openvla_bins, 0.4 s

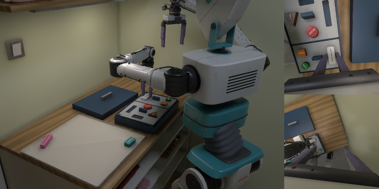R 181 -303 1543, -2 91 42, 86 -20 48, 128. L 28 -1 1536, -2 91 42, -88 -21 42, 37. Base. Camera 1523, 2 -91 -42

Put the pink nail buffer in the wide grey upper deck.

128 128 128 128 128 128 255 100 115 94 129 121 125 74 128 128 128
